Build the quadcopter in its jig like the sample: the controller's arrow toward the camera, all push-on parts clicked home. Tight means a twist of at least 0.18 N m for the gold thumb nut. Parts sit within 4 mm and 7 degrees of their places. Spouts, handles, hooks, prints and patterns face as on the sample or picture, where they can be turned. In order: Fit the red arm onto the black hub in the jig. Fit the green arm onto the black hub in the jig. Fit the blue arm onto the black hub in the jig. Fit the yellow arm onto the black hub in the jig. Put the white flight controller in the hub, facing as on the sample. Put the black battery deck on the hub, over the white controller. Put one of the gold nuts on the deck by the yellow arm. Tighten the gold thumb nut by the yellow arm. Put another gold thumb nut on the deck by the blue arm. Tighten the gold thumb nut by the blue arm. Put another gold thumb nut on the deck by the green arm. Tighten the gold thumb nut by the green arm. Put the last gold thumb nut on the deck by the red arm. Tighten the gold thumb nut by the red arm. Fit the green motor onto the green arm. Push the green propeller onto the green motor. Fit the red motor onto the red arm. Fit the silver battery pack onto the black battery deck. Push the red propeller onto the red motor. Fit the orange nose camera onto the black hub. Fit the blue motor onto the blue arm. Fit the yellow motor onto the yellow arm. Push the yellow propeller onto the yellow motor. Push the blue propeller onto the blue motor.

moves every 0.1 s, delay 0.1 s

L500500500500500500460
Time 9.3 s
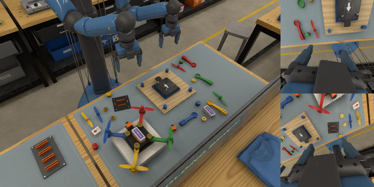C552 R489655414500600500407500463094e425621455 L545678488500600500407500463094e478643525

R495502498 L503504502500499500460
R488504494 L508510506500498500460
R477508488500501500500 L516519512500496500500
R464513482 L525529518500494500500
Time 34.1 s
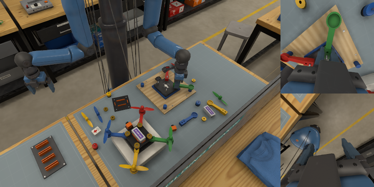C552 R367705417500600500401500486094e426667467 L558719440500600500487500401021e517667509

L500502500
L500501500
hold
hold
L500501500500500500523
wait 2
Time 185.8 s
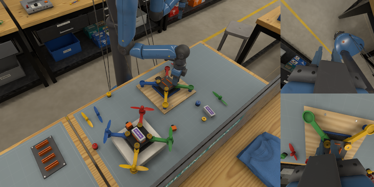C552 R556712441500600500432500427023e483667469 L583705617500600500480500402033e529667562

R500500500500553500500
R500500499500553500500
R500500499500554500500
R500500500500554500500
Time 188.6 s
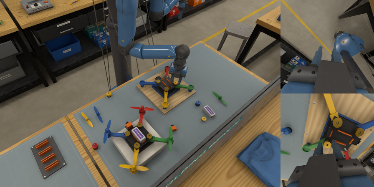C552 R556712441500600500401500513033e483667469 L583705616500600500480500402033e529667562

R500500500500447500500
R500500500500447500500
R500500500500446500500
R500500500500446500500
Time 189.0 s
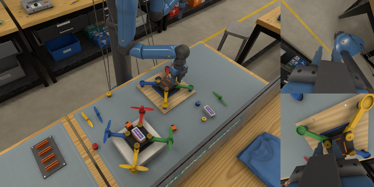C552 R556712441500600500423500436033e483667469 L583705616500600500480500402033e529667562

R500499500500447500500
R500499500500447500500
R500500500500446500500
R499500500500446500500
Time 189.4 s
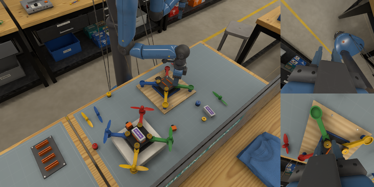C552 R556712441500600500494500400033e483667469 L583705616500600500480500402033e529667562

R499500500500447500500
R500500500499447500500
R500500500499447500500
R500500500500446500500
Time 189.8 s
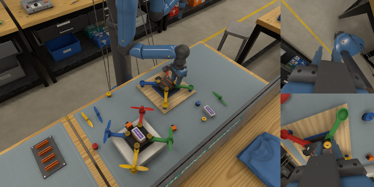C552 R556712441500600500569500427033e483667469 L583705616500600500480500402033e529667562

R500500500500446500500
R500499500500447500500
R500499500500447500500
R500500500500446500500
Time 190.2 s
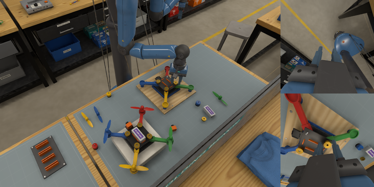C552 R556712441500600500600500501033e483667469 L583705616500600500480500402033e529667562

R500500500500446500500
R500500500500447500500
R500500500500450500500
R500500500500469500500
